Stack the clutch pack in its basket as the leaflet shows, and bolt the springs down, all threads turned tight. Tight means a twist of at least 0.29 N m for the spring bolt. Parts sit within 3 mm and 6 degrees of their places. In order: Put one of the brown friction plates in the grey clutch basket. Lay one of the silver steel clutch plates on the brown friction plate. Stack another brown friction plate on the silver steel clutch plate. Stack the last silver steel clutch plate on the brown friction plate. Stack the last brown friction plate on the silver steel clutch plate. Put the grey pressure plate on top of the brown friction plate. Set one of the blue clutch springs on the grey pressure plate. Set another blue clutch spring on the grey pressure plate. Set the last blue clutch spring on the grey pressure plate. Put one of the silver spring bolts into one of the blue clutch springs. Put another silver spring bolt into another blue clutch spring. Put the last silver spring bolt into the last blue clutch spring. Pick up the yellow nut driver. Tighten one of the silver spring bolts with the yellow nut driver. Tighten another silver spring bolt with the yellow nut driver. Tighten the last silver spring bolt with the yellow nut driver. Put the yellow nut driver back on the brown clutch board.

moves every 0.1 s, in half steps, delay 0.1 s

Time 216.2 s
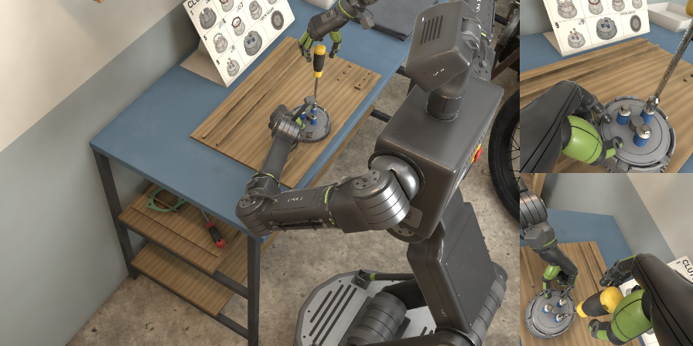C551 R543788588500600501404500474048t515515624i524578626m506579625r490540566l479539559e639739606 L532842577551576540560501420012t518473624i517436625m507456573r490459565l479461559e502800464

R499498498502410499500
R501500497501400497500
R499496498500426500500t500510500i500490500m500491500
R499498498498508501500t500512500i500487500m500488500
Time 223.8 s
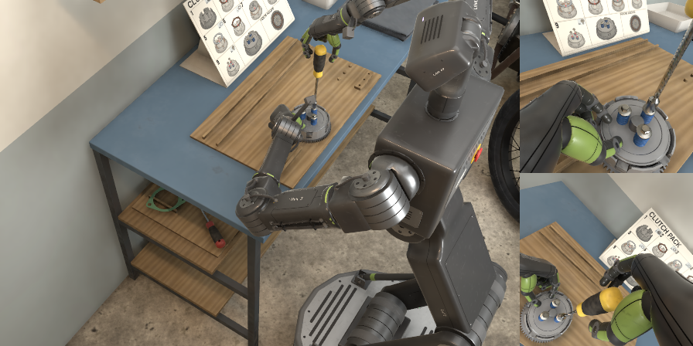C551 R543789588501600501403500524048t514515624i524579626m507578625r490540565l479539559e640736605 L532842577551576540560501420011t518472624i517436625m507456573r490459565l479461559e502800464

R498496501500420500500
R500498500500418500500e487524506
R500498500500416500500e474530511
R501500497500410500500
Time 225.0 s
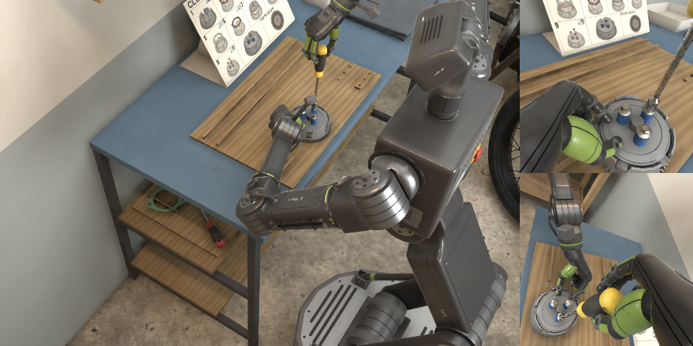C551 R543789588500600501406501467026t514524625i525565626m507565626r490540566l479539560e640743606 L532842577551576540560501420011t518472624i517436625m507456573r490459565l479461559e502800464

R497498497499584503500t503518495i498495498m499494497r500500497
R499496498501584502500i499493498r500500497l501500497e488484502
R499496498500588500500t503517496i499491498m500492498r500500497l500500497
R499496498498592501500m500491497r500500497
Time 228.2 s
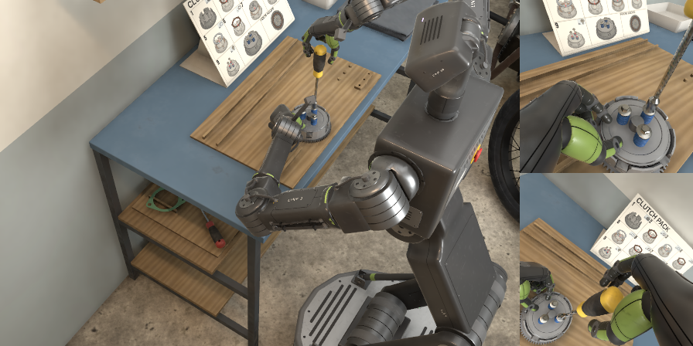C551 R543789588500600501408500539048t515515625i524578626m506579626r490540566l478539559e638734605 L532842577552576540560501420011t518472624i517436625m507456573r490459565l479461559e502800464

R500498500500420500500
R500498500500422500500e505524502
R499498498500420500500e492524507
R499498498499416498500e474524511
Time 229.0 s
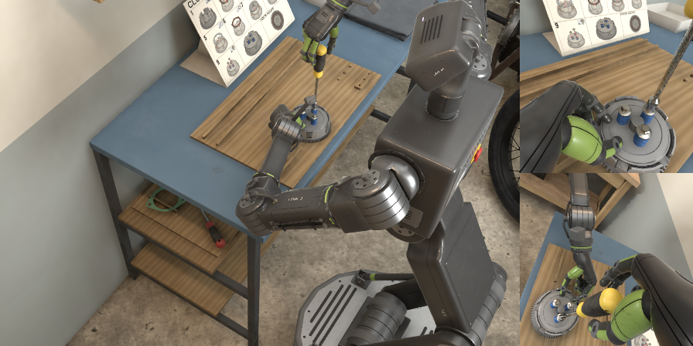C551 R543789588500600500435500424048t515515625i524578626m506579626r490540566l478539559e628742608 L532842577552576540560501420011t518472624i517436625m507456573r490459565l479461559e502800464

R499498498500548500500t500512500i500487500
R504496499501592502500t500511500m500488500
R505496496501594502500t500504500i500494500
R501496496501588502500t501504499i499496499m500498499e541494490
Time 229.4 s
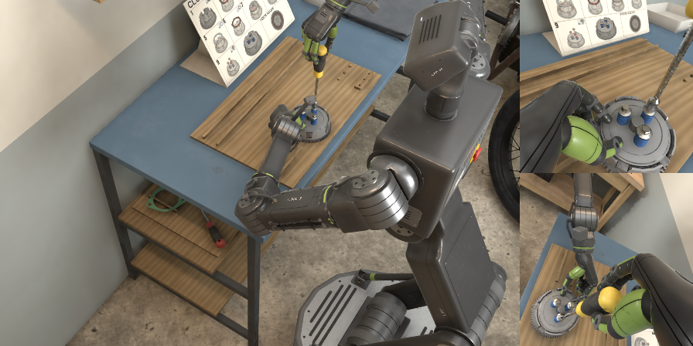C551 R543789588500600500414500449025t514525625i524566626m506566626r490540566l478539559e638743607 L532842577552576540560501420011t518472624i517436625m507456573r490459565l479461559e502800464

R497498497501584502500t502511497i499494498m500496497r500501498l501500498
R497498497499582503500t503519494i499492497m500494496r500500497
R499496496499586503500r500500497l501500497
R499496498500588500500t503518495i498489497m499491497r500500497
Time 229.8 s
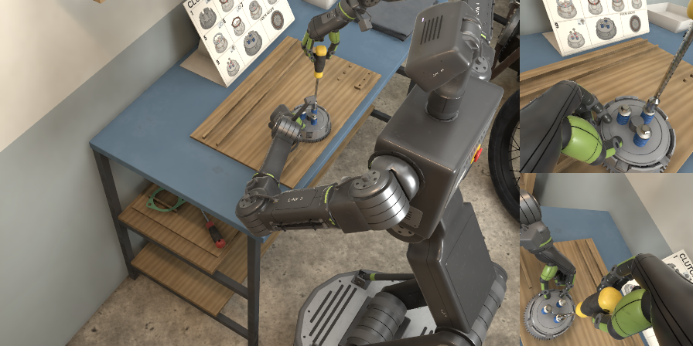C551 R543789588500600500400500509023t515527624i524565626m507565625r490540563l479539557e640741606 L532842577552576540560501420011t518472624i517436625m507456573r490459565l479461559e502800464

R499496498500590500500i498488497r500500497l500500498
R499496496501598502500r500500497l500500498
R499496496501604502500
R497496497498608501500m500492497r500501497l500501498e384458495
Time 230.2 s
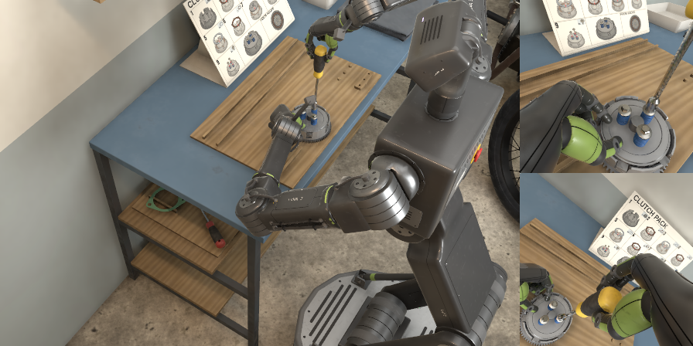C551 R543789588500600500423500564023t515527624i524565626m506564625r490540560l479540555e631738607 L532842577552576540560501420011t518472624i517436625m507456573r490459565l479461559e502800464

R499498498497610499500
R501498497499612498500l500501498e387446473
R501498496499610498500t502514497i499492498m500494498e396424455
R501498497501612497500t501505499i499497499m500498499l500499500e411428450
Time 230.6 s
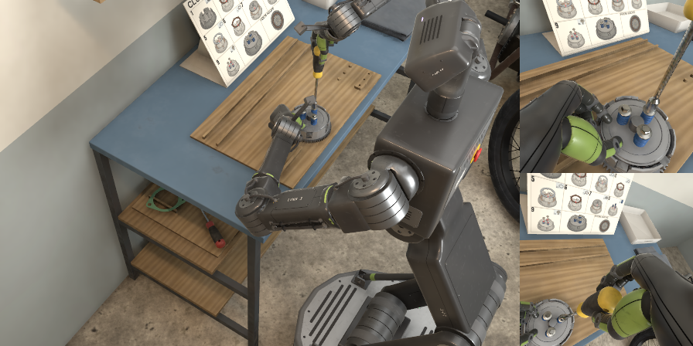C551 R543789588499600500504500600023t515527624i524565626m506564625r491541558l479541552e602724602 L532842577552576540560501420011t518472624i517436625m507456573r490459565l479461559e502800464

R502496499499598498500t500499500i500501500m500501500r500500501l500499501
R501496497499522498500t500497500i500504500m500503500l500500501
R502498499499438498500t500496500i500505500m500505500
R504498499499398498500t501488499i500514499m500513500r500500503l500500502
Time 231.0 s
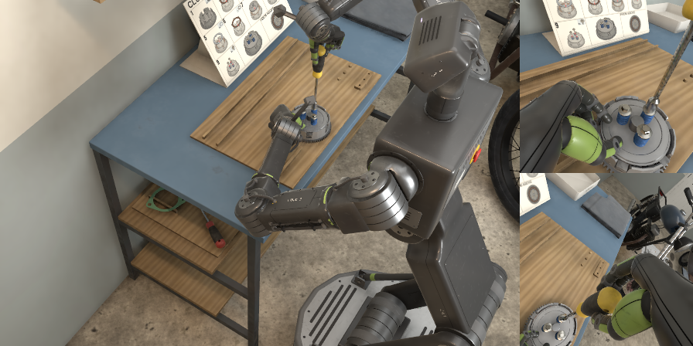C551 R543789588500600500540500592028t514524625i524568626m506567625r491541558l478540553e598720600 L532842577552576540560501420011t518472624i517436625m507456573r490459565l479461559e502800464

R503498497502390499500t500491500i500511500m500511500r500499504
R501498497502388499500t500495500i500507500e604524526
R499498498502390499500l500500502
R499498498500394500500i499499500r500500502
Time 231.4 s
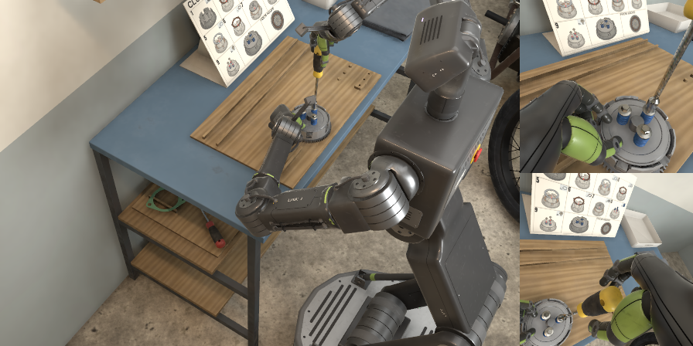C551 R543789588500600501460500592049t515515624i524579626m506578625r491540562l478540555e620726605 L532842577552576540560501420011t518472624i517436625m507456573r490459565l479461559e502800464

R501498497500398500500e606550506
R502498499500404500500r499501503l501499503
R499498498500410500500l501499503
R497498499500416500500r500500502l500500502
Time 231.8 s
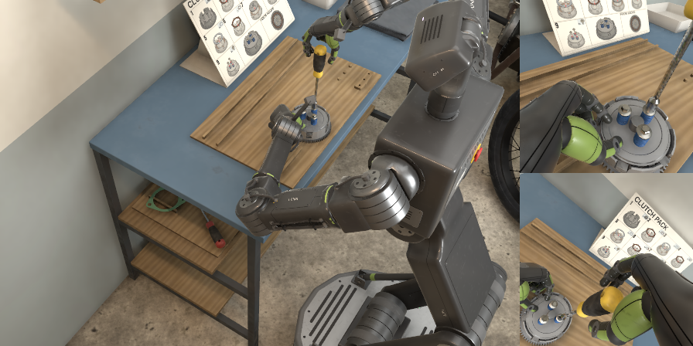C551 R543789588500600501412500548048t515515624i523578626m506579625r490540564l478540557e635733606 L532842577551576540560501420011t518472624i517436625m507456573r490459565l479461559e502799464

R498498501500418500500r500500501l500500501
R500498500500420500500
R499498498500418500500
R499498498500414500500e472524510
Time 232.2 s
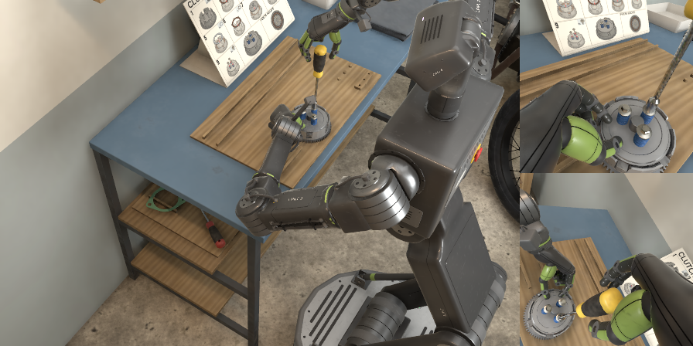C551 R543789588500600501401500488048t515515624i523578626m506579625r490540566l478539559e641739605 L532842577552576540560501420011t518472624i517436625m507456573r490459565l479461559e502799464

R499498498500412500500e456530513
R501500497499404498500
R499498498500404500500t500505500i500494500m500495500
R499498498500472500500t500512500i500487500m500488500
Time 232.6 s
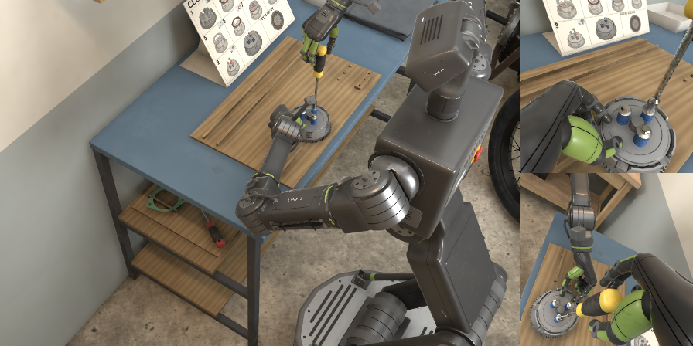C551 R543789588500600500436500423048t515515624i523578626m506578625r490540566l478539560e628743608 L532842577552576540560501420011t518472624i517436625m507456573r490459565l479461559e502800464

R501500497500556500500t500512500i500487500m500488500
R506498498501592502500t500511500i500493500m500489500
R503496497501592502500t500504500i500495500m500495500
R499496496501588502500t502504499i500495499m500498499r500500499
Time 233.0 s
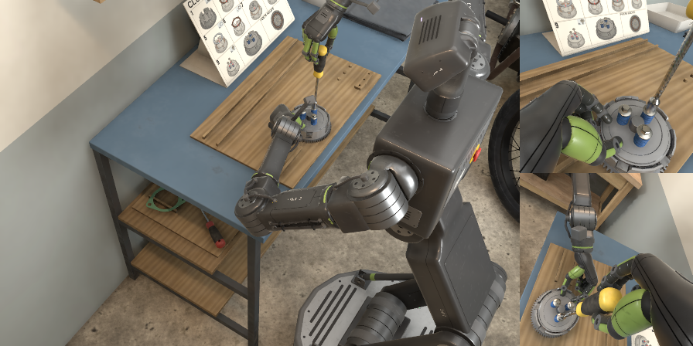C551 R544789588500600501413500450026t514525625i524566626m506567626r490540566l478539560e638744607 L532842577551576540560501420011t518472624i517436625m507456573r490459565l479461559e502800464

R497498497499588503500t502511496i499493497m500495497r500500497l500500498
R497498497499586503500t503518494i499491496m500493496l501500497e508488497
R499496496499588503500i499492497r500500497
R499494496500588500500t503518496i499490498m500492498r500500497l501501497
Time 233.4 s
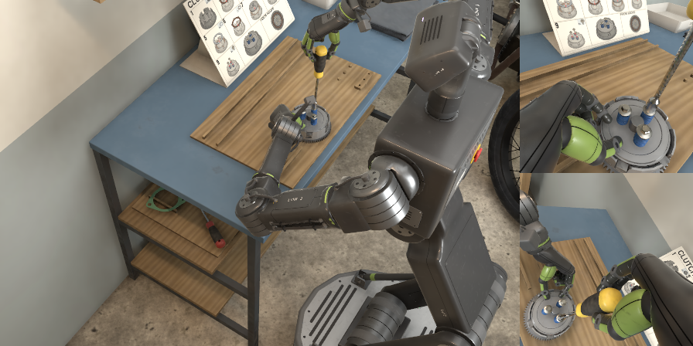C551 R543789588500600500401500513024t514526624i524564625m506566625r490540564l479539557e640742606 L532842577552576540560501420011t518472624i517436625m507456573r490459565l479461559e502799464

R499496498500590500500t503517496r500500497
R499496498500598500500i498490497m499492497r500500497l500500498
R499496496500606500500r500500497l500500498
R499496496500610500500
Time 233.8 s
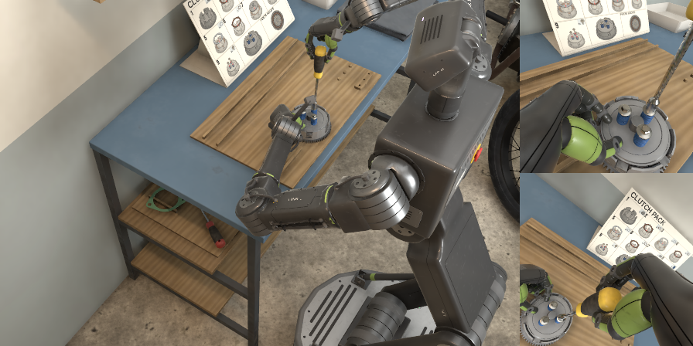C551 R543789588500600500433500574023t515526624i524564626m506566625r490540560l479540554e624737608 L532842577552576540560501420011t518472624i517436625m507456573r490459565l479461559e502799464

R499496498500612500500r500501497l500501498e381464486
R499498498500612500500e391444472
R501498497499612498500t502511497i499494498m500495498r500500499e402422455
R501496497499612498500t500503500i500499500m500499500r500499501l500499501e414418447
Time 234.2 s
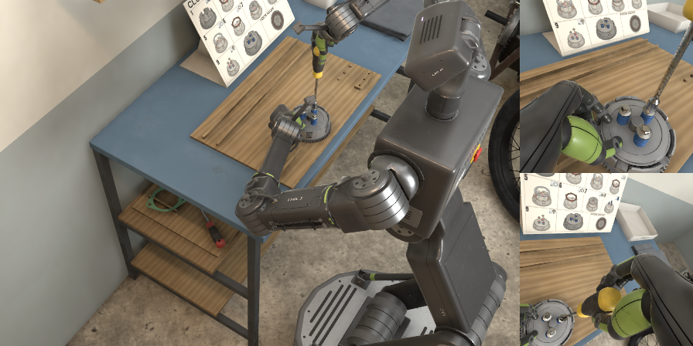C551 R543789588498600500508500600023t515526624i524564625m506565625r490541557l478541552e601726603 L532842577552576540560501420011t518472624i517436625m507456573r490459565l479461559e502800464

R502496499499598498500t500498500i500502500m500502500e433438451
R501496497499558498500t500497500i500504500m500504500r500500501
Rt501494500i500508500m500506500r500500501l500500501
Rt501489500i500513500m500511500r500500503l501500503
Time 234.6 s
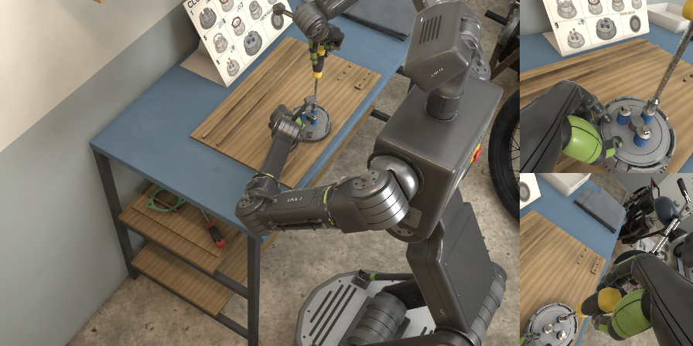C551 R543789588499600501561500580029t514523624i524567626m506569625r490540558l478540553e593718596 L532842577552576540560501420011t518472624i517436625m507456573r490459565l479461559e502800464

Rt500492500i499510500r500500504l501499504
Rt500496500r500499503
Rr500500502l500500503
R500498500500486500500r500500502l500500502
